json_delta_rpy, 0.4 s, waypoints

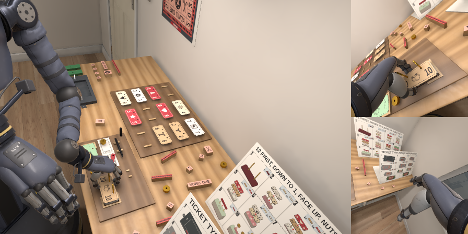R 572 -214 407, 0 0 -100, 100 0 0, 96, tips 15 -12 123, 21 106 124, 4 106 125, -13 107 122, -28 104 102. L 480 82 28, 3 0 -100, -68 -73 -2, 47, tips 14 -13 124, 23 -76 125, 6 -76 125, -10 -43 56, -22 -42 51. Base. Camera 880 -425 882, -24 73 -64, 92 39 10

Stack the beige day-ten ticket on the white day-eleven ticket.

{"right": {"position": {"x": 0.0, "y": 0.2, "z": 0.0}}, "left": {"position": {"x": 0.1, "y": 0.0, "z": -0.3}, "rotation": {"roll": 0.0, "pitch": -0.1, "yaw": 0.0}, "grip": 0.54, "thumb": {"thumb_x": 0.1, "thumb_y": 3.1, "thumb_z": 0.0}, "index": {"index_x": 0.2, "index_y": -2.9, "index_z": 0.0}, "middle": {"middle_x": 0.0, "middle_y": -3.0, "middle_z": 0.1}, "ring": {"ring_x": -0.2, "ring_y": 0.2, "ring_z": -0.1}, "little": {"little_x": 0.4, "little_y": 0.0, "little_z": -0.1}}}
